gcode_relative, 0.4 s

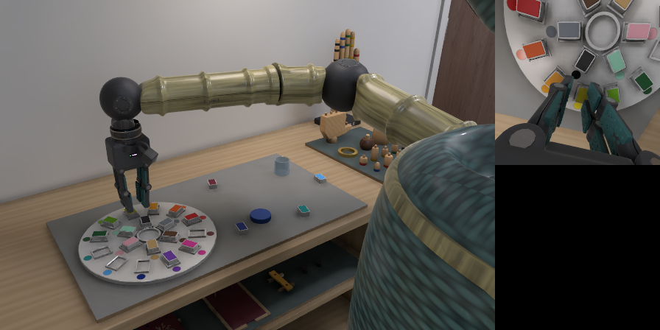R 722 240 64, 0 0 -100, -7 100 0, 25. Camera -166 452 578, 78 -44 -44, -49 -87 0

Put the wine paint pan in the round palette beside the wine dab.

G91 G1 X19.0 Y-72.2 Z4.4 A0.1 B0.3 C-5.9 S31.8
